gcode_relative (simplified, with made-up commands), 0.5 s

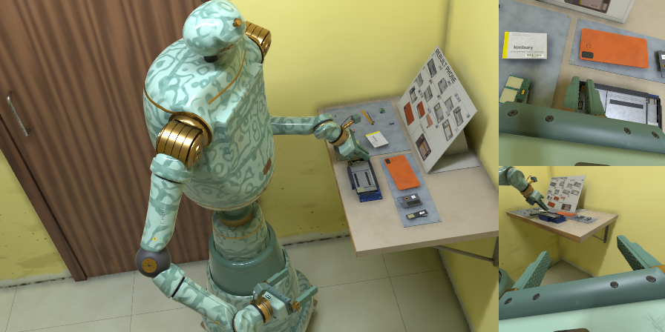R 322 -270 912, 46 88 -7, 87 -43 24, 110. L 364 323 872, 60 29 -75, 43 -90 0, 11. Base. Camera 741 -1170 2285, -36 64 -68, 92 37 -14

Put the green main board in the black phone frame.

T2 G91 G1 X-0.8 Y1.8 Z7.5 A-0.5 B0.0 C0.0 S10.3
